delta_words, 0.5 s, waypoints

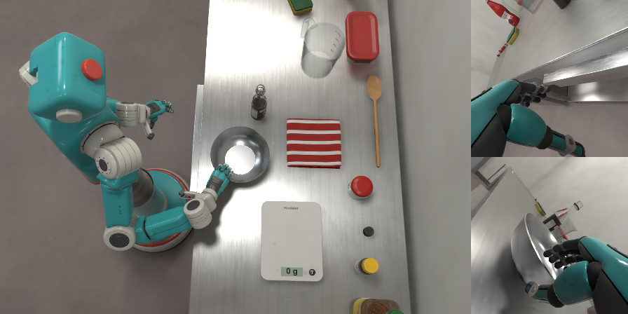R -53 1205 322, 21 88 41, 40 -47 79, 34, tips 10 10 82, 14 53 83, 3 54 83, -8 53 80, -18 54 72. L -232 1215 499, 0 100 0, -73 0 -68, 63, tips 10 8 81, 14 -69 82, 3 -70 83, -8 -70 80, -19 -69 68. Camera 2162, -1 95 30, 100 1 0

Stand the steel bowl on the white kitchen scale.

R right 5 down 24 away 11 tipaway 0 close 8t500504500i500496500m500497500r500496500l500497500 L right 0 tipaway 0
